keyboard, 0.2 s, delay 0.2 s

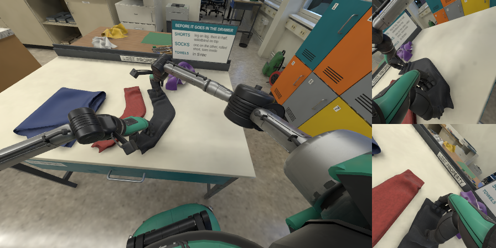R -132 427 539, 0 100 -1, -41 1 91, 54, tips 15 12 125, 21 81 125, 4 81 125, -13 82 122, -27 83 110. L -137 425 245, 0 100 0, -52 0 -85, 54, tips 15 -12 124, 21 -82 125, 4 -81 125, -13 -82 121, -27 -84 109. Base. Head -17 41. Camera 1225, 5 79 61, 100 -6 0

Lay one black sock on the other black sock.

R> a1 w2 x2 thumb 1 -1 1 L> a1 s2
